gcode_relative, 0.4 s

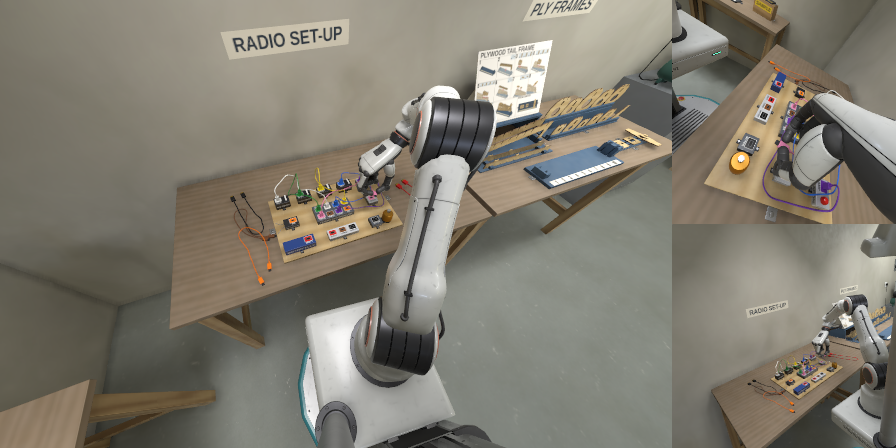R 538 -144 100, -16 -1 -99, -3 100 -1, 0, tips 25 53 154, 26 83 156, 9 63 90, -14 61 80, -31 59 73. Base. Camera 12 137 715, 57 -14 -81, -25 -97 0

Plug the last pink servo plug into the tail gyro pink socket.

G91 G1 X9.5 Y-16.4 Z-47.8 A0.5 B3.0 C3.4 S0.0
M100 (thumb) 0.2 2.2 -0.7
M100 (index) 0.0 -0.9 0.1
M100 (middle) 0.0 1.0 -0.7
